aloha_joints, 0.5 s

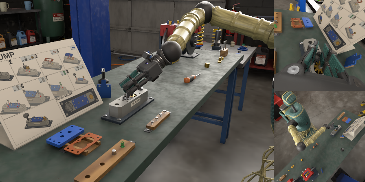R joints 104 24 73 115 39 39 74, 724 209 100, 55 64 -53, 76 -66 0, 18. Torso joints 468. Camera 326 1093 453, 35 -87 -36, -93 -38 0
[1.814, 0.421, 1.279, 2.013, 0.689, 0.688, 1.297, 0.16, 0.468]

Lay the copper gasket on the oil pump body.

[1.843, 0.418, 1.282, 2.011, 0.725, 0.683, 1.288, 0.59, 0.468]
